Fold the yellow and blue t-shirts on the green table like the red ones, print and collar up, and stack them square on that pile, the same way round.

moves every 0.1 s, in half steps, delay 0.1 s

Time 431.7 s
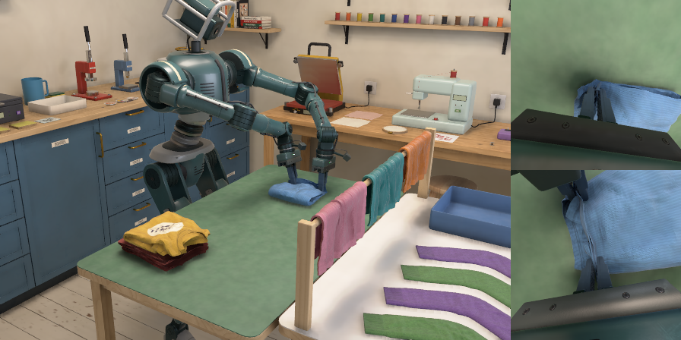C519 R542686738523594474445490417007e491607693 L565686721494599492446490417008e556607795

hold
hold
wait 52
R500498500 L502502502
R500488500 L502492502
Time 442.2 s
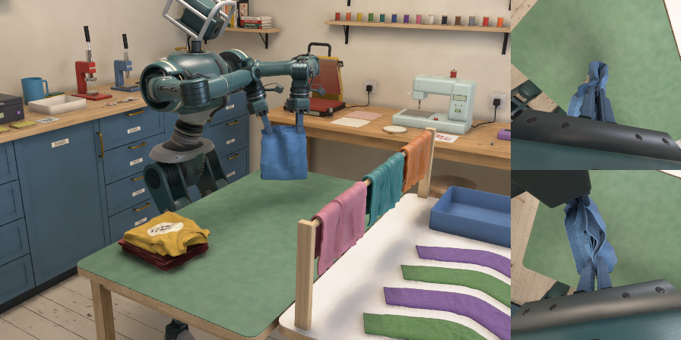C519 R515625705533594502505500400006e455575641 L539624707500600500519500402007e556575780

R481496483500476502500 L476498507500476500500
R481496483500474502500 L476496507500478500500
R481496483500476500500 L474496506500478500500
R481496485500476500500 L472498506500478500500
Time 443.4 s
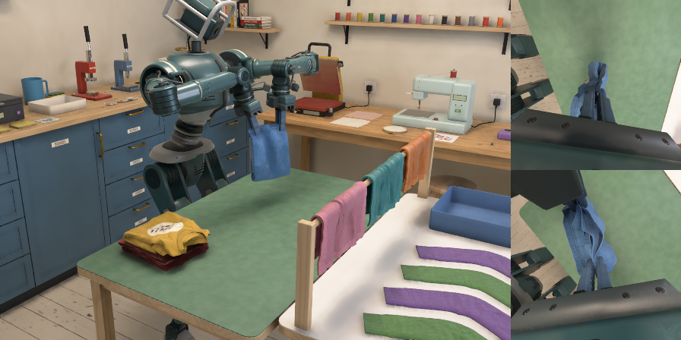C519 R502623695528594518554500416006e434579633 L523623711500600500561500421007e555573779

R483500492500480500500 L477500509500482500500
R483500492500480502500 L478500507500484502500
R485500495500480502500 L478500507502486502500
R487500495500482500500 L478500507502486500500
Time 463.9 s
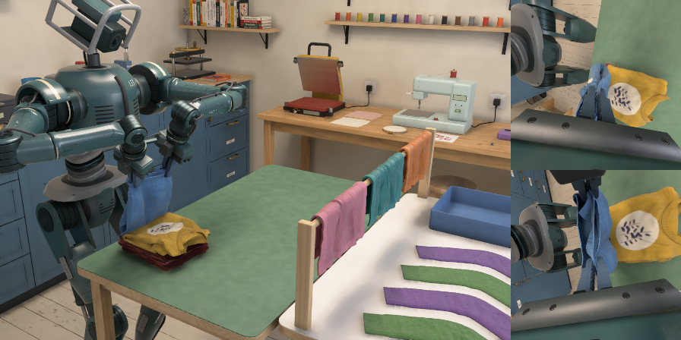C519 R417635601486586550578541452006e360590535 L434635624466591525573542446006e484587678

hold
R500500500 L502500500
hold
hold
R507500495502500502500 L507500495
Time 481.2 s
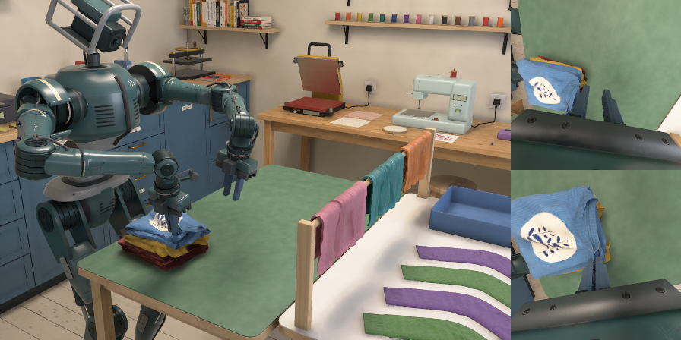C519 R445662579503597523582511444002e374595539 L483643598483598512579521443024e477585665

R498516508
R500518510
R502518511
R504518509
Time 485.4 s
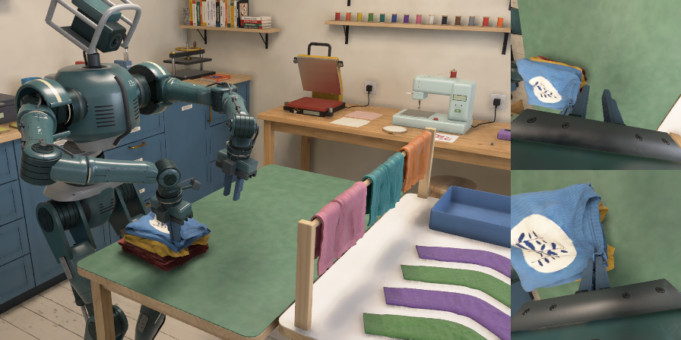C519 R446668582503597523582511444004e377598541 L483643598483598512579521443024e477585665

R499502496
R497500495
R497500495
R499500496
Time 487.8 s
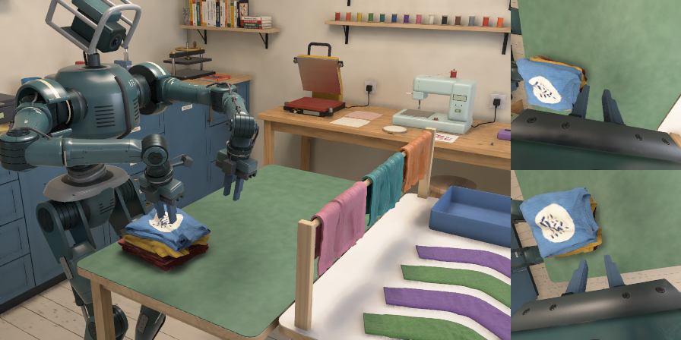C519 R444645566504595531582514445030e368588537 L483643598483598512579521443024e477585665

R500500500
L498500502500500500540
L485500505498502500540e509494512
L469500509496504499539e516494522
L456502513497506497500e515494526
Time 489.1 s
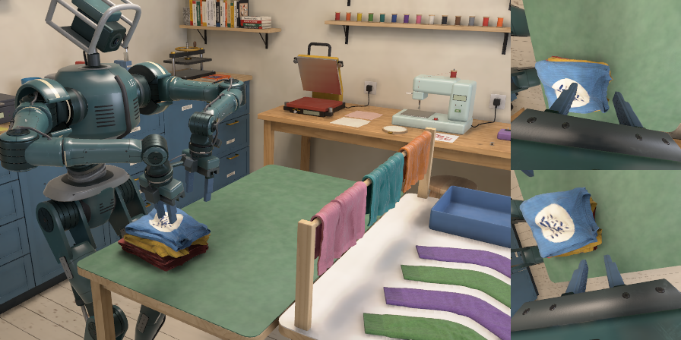C519 R444646566504595530582514445030e368589537 L456646607491600504572509431066e483583676

L427516522491514496500
L427522524491516494500
L434526522493516494500
L447530515493514496500
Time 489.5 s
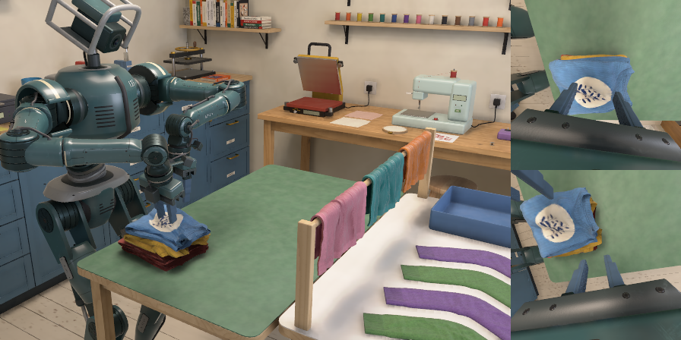C519 R444645566504595530582514445030e368589537 L439651612496600498564501423066e483585676

L462532512493512496500e497506493
L480534508497508497500e495512493
L488538506e497520495
L493540503e498518498
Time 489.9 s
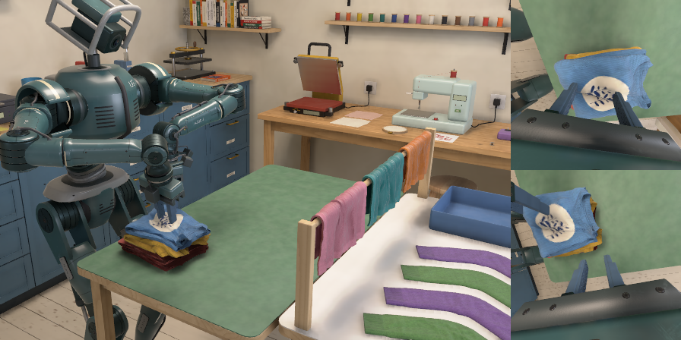C519 R444645566504595530582514445030e368588537 L435657614497600496560498420066e482588674

L497540503e497522497
L500532500e498520500
L502530502e500516502
L503524503
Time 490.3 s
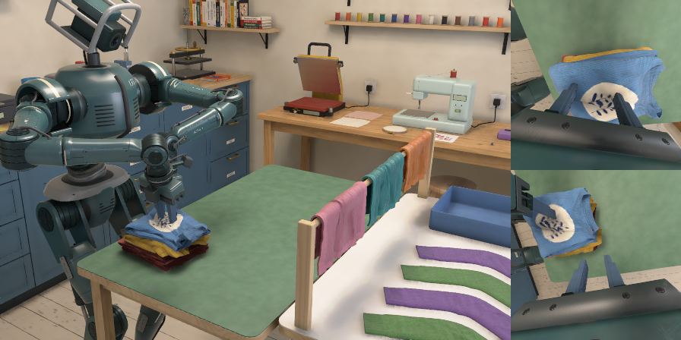C519 R444645566504595530582514445030e368588537 L435665614497600496560498420066e482592674

L503518505
L503514507
L503508507
L505504507
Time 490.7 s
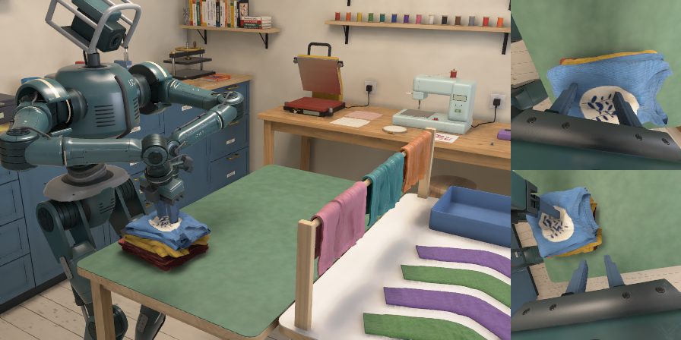C519 R444645566504595530582514445030e368588537 L435667615497600496560498420066e482593675

L506502510
L506502510
L504502509
hold
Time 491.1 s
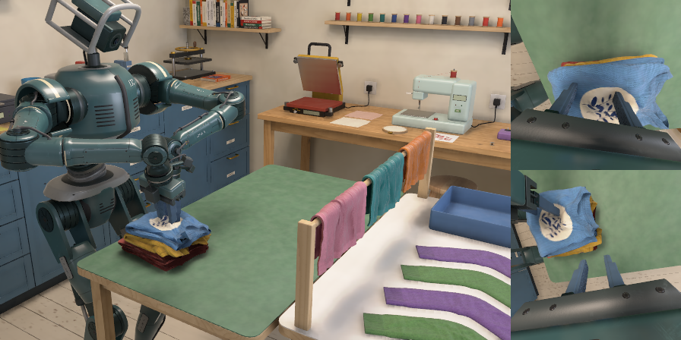C519 R444645566504595530582514445030e368588537 L436668617497600496560498420066e483593677

hold
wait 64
R497496497500500500536 L500494502
R491492496498500500500 L500488502
R487488495498500498500 L500480500
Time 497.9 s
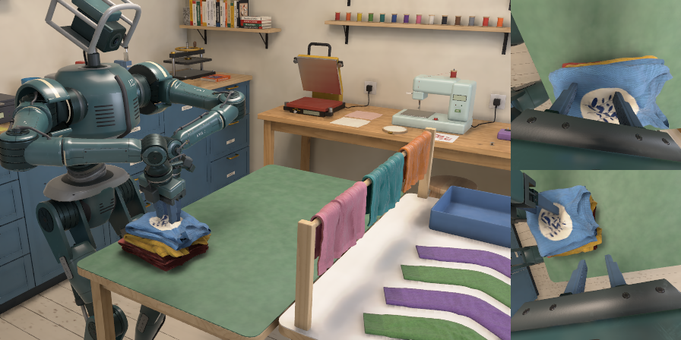C519 R443645565504595530582514445043e367588536 L436667617497600496560498420066e483593677

R485486495498500498500 L500474500
R483484492497500495500 L500468500
R481484492 L500464500
R479482491497502495500 L505454503500494500500
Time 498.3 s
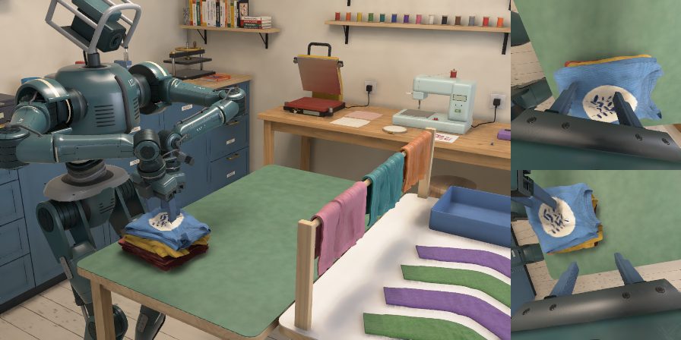C519 R440641564507596528582511444066e362587535 L436660617497600496560498420066e484590678

R477480491 L510446509500488502500
R477480493497500495500 L519440517500486502500
R479480493497500495500 L525438524500484500500e512458538
R477480491 L531438527500484502500
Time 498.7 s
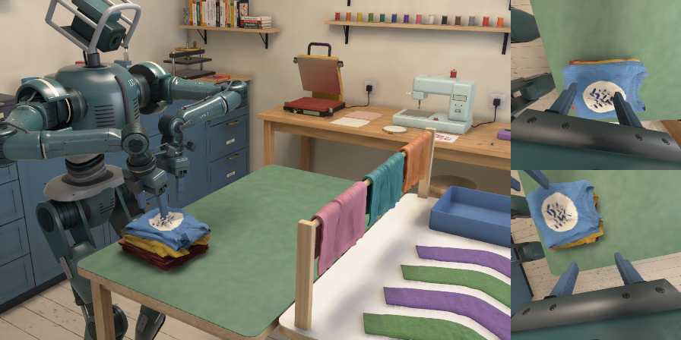C519 R435637562510596526582507444066e355585535 L440648621497600495568498426066e486583683

R477482491498500498500 L533442528499484504500
R479482491497500497500 L538448533497484505500
R481484494497500495500 L541456536495484505500
R481484494497502495500 L543462536495484505500
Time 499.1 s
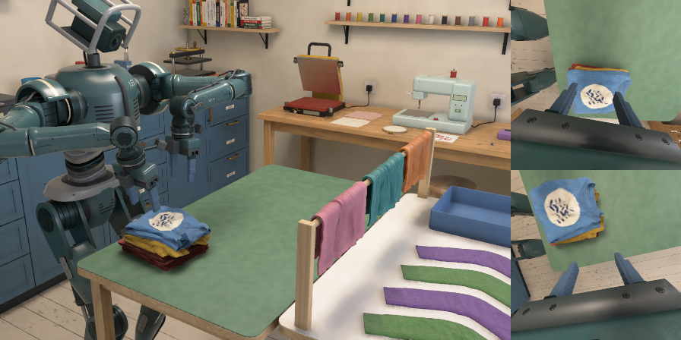C519 R431633560513596525582504443066e349584534 L448637627495600492576499435066e489578696

R483486492 L541466536495486505500
R487488493498500498500 L538472531497488505500
R489490495 L533478528497490503500
L519488517
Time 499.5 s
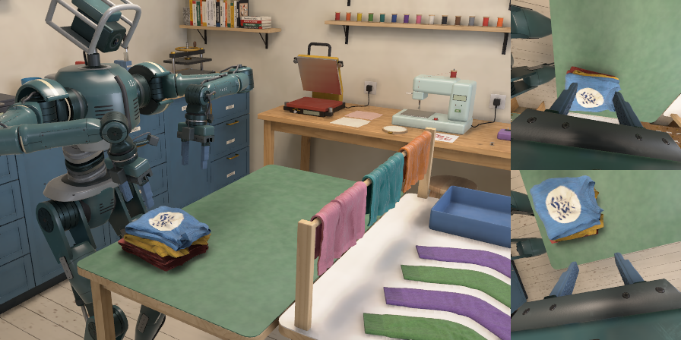C519 R428631559515596523582501443066e345583534 L456631634492599488582500442066e490577710

hold
hold
R500500500
hold
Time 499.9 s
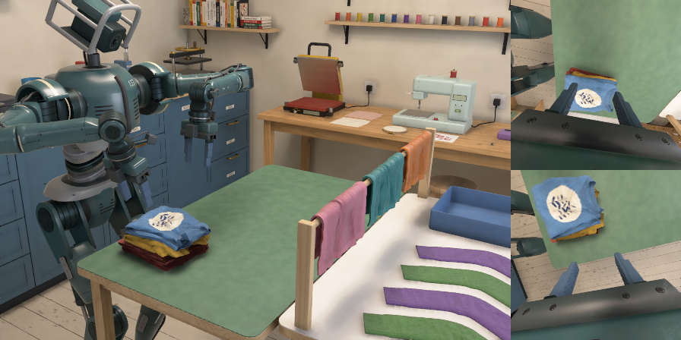C519 R428630559515596523582501443066e345583534 L456630635492599488582499443066e490576711

hold
hold
hold
hold
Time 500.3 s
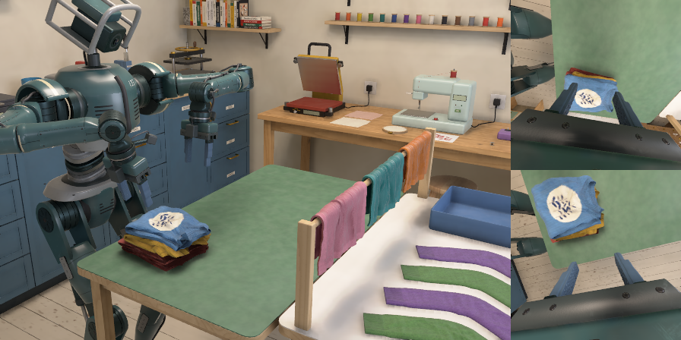C519 R428630559515596523582501443066e345583534 L456630635493599488582499443066e490576711

hold
hold
hold
hold
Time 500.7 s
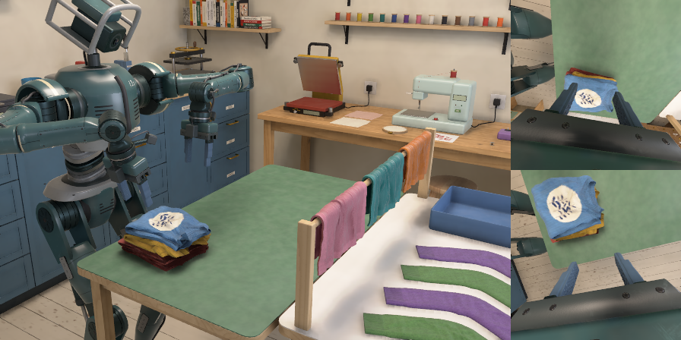C519 R428630559515596523582501443066e345583534 L456630635493599488582499443066e490576711

done
